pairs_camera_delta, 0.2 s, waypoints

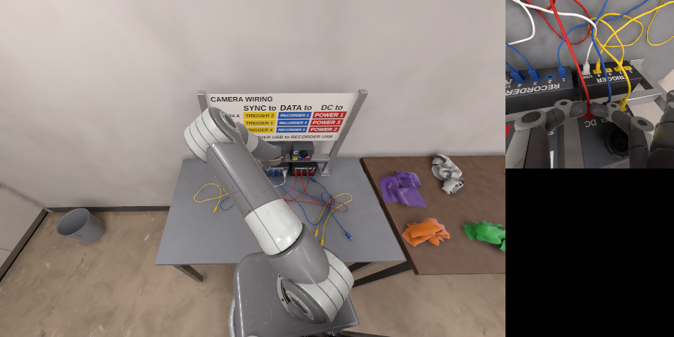R 11 -23 1060, -23 12 97, -97 -14 -21, 3, tips 0 -16 159, 30 126 156, 0 11 161, -30 126 155. Base. Camera 988, 0 -62 -79

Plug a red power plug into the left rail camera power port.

position x=+0 y=-3 z=+1 rotation rx=+0.2 ry=+0.0 rz=+0.1 grip=-3 thumb thumb_x=+0 thumb_y=+18 thumb_z=-12 index index_x=+0 index_y=+0 index_z=+0 middle middle_x=+0 middle_y=-27 middle_z=-19 ring ring_x=+0 ring_y=+0 ring_z=+0 | base forward=+0 left=+0 turn_left=+0.0
